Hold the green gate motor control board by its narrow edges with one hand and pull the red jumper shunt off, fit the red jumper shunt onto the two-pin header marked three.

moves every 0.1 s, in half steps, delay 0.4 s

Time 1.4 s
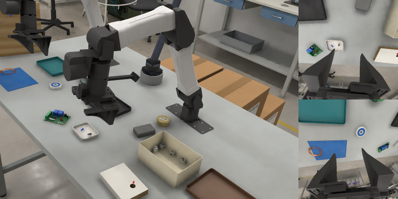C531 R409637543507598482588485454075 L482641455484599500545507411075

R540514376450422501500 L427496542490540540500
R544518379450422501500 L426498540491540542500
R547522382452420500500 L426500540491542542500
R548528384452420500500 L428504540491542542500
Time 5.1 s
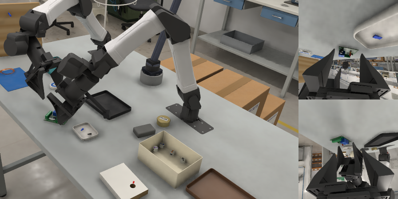C531 R433652491559571460556500583075 L445659478433573514475496403075

L499530503498500496500
L505536502501500493500
L508538503500500491460
L508536503500500491460
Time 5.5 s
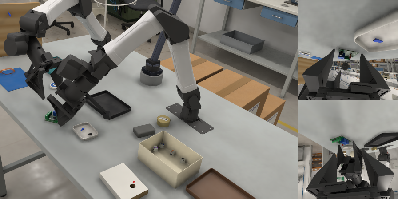C531 R433652491559571460556500583075 L446661478434574514475496403073

L509536500500500491490
L509536500500500491490
L509536500500500491490
hold
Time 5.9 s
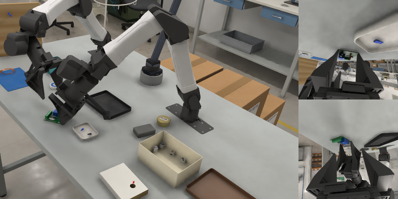C531 R433652491559571460556500583075 L446661479434574514475496403054

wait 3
L503522503500508496500
L500508504501518497500
L498504510501528497500
L499504516500538496500
L500506520500544496500
L500506520500546496500
L502508519501546497500
L503510516501542497500
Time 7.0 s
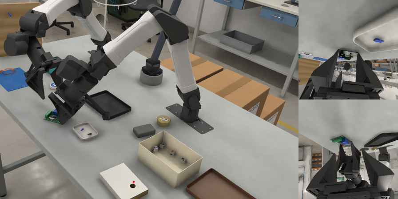C531 R433652491559571460556500583075 L445661479435574517470495405054

L502510514501536497500
L503510512501530497500
L503512507
hold
